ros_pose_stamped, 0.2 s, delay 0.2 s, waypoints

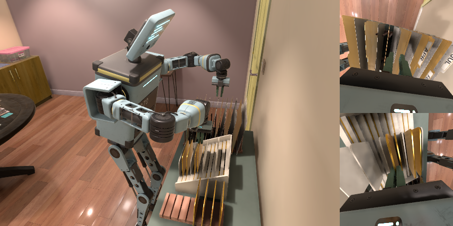R 420 -61 964, 0 0 -100, -99 -10 0, 4. L 437 373 1045, -4 0 -100, 100 9 -4, 17. Base. Camera 647 -995 1686, -34 80 -49, 93 36 -5
right_pose: {position: {x: 0.4205, y: -0.0611, z: 0.9641}, orientation: {x: 0.743, y: -0.669, z: -0.001, w: 0.002}}
right_gripper: {position: 0.0038}
left_pose: {position: {x: 0.4368, y: 0.3732, z: 1.0448}, orientation: {x: -0.676, y: -0.737, z: 0.014, w: 0.014}}
left_gripper: {position: 0.0166}
base: {forward: 0.0000, left: 0.0000, turn_left: 0.000}

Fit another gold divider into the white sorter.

right_pose: {position: {x: 0.4229, y: -0.0617, z: 0.9604}, orientation: {x: 0.743, y: -0.669, z: -0.001, w: 0.001}}
right_gripper: {position: 0.0000}
left_pose: {position: {x: 0.4365, y: 0.3730, z: 1.0449}, orientation: {x: -0.676, y: -0.737, z: 0.015, w: 0.014}}
base: {forward: 0.0005, left: 0.0004, turn_left: 0.000}
